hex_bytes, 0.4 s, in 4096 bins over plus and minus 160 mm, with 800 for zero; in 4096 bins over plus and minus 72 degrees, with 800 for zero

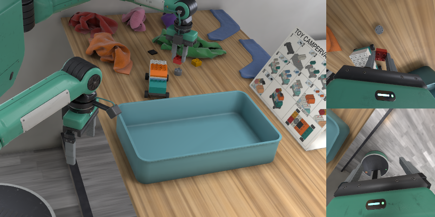R -128 799 948, 0 100 0, -28 0 -96, 110. L 154 914 1660, 0 100 0, 91 0 -42, 30. Base. Camera 1025, 6 57 82, 99 -10 0

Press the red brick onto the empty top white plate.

80080080080080080000067548C7DA7FE7F85BED09800800800
